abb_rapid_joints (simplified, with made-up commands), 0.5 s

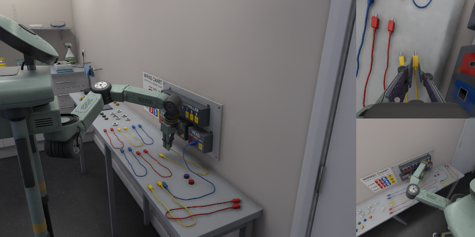R joints -58 110 90 106 82 96 23, 710 96 62, 2 27 -96, 94 33 11, 14. Torso joints 597. Base. Camera 212 -1123 678, 39 86 -34, 91 -41 1
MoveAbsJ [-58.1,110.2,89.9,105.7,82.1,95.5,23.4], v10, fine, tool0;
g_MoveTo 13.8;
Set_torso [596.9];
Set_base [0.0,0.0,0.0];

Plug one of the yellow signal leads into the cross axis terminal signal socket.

MoveAbsJ [-63.5,113.0,75.2,108.4,75.7,102.2,63.1], v200, fine, tool0;
g_MoveTo 0.1;
Set_base [-0.1,-0.1,0.0];
